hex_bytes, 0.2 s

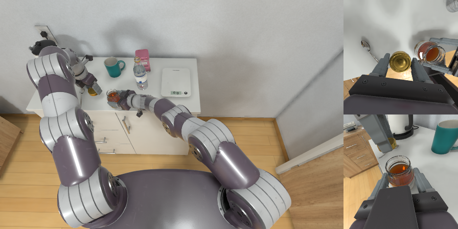R -297 751 557, -83 39 40, 43 0 90, 70. L -393 699 577, 6 99 13, 88 1 -47, 58. Camera 805, 0 85 52, 100 0 0

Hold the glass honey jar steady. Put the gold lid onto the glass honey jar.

8008008008008008006778108F85DB85B7F057082B
